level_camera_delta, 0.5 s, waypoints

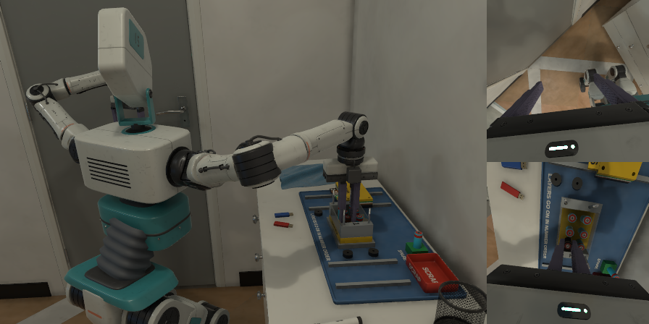R 250 534 911, 0 100 0, 100 0 2, 17. L -487 453 1522, 0 100 0, 86 0 -52, 128. Base. Camera 610, -2 37 93, 100 6 0

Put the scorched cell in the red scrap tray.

R507391490497500499495 L500500500 B500500500
